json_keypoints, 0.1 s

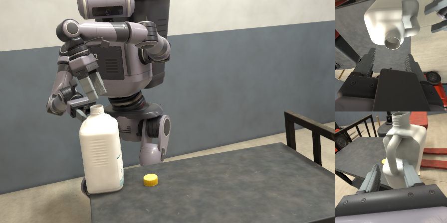R 487 187 195, 40 87 -31, 91 -42 0, 52. L 565 272 309, -8 30 -95, -96 -29 -1, 72. Camera 1406 915 536, -87 -41 -28, -41 91 -7
{"right": {"points": [439.1, 83.2, 231.6, 453.8, 202.2, 195.0, 519.3, 172.2, 194.8]}, "left": {"points": [574.4, 235.7, 423.5, 520.9, 258.4, 308.9, 608.5, 285.1, 309.9]}}

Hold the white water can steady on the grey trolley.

{"right": {"points": [451.2, 107.4, 223.7, 466.2, 226.3, 187.0, 531.6, 196.2, 186.9]}, "left": {"points": [563.3, 290.3, 430.2, 511.6, 303.2, 313.3, 598.4, 332.2, 314.0]}}
